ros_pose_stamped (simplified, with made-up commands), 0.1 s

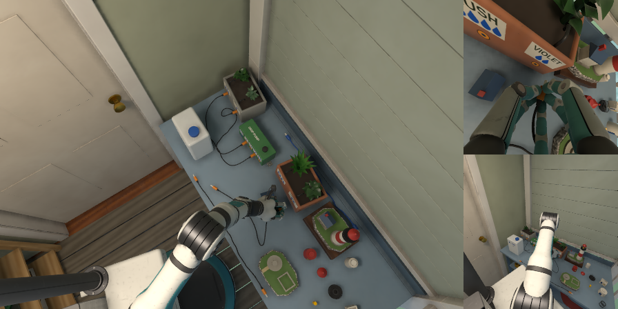R 634 240 98, 65 -13 -75, -31 -95 -10, 11, tips 0 -11 146, 17 -5 146, 7 11 146, -8 14 146, -13 -4 145. Base. Camera 418 92 1474, 7 32 -95, 95 -32 -4
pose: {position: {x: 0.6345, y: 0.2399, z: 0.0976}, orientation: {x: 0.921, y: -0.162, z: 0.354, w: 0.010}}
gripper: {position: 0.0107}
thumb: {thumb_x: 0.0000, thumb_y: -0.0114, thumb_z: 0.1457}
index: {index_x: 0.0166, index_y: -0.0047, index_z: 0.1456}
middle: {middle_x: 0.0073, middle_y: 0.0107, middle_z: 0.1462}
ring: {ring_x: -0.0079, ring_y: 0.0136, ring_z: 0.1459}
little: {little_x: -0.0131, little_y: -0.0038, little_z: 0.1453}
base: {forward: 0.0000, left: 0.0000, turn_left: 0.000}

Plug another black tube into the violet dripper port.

pose: {position: {x: 0.6376, y: 0.2510, z: 0.0636}, orientation: {x: 0.919, y: -0.138, z: 0.370, w: 0.011}}
gripper: {position: 0.0000}
thumb: {thumb_x: 0.0000, thumb_y: 0.0056, thumb_z: 0.1337}
index: {index_x: -0.0054, index_y: 0.0023, index_z: 0.1296}
middle: {middle_x: -0.0077, middle_y: -0.0113, middle_z: 0.1272}
ring: {ring_x: 0.0061, ring_y: -0.0084, ring_z: 0.1279}
little: {little_x: 0.0109, little_y: 0.0032, little_z: 0.1283}
